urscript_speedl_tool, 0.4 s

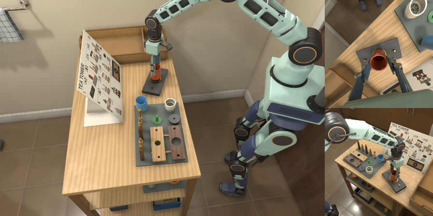R -37 856 941, -1 100 0, -31 0 -95, 54. Base. Camera 969, 0 79 61, 100 0 0

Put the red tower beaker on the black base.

speedl(in_tool([-0.003, 0.003, 0.022, 0.00, 0.00, 0.00]), a=5)
rq_move(167)
set_base([0.000, 0.000, 0.000])
